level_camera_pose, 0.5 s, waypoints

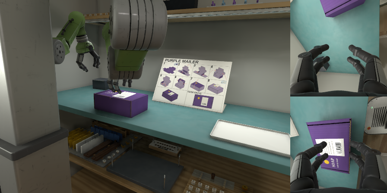R -107 184 878, 11 97 23, -54 26 -80, 59, tips 19 -38 147, 18 37 147, -18 37 147, -18 -38 147. L -314 113 1080, 16 95 27, -74 29 -60, 50, tips 19 33 146, 18 -33 147, -18 -33 147, -18 33 146. Base. Camera 320, 1 25 97, 100 -3 0
R473546470511597523446526420059t500500500i500500500m500500500r500500500 L421528520516595527426529440050t500500500i500500500m500500500r500500500 B500500500

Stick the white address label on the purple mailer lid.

R501539466490597521424506435060i500501500m500501500 L422529520
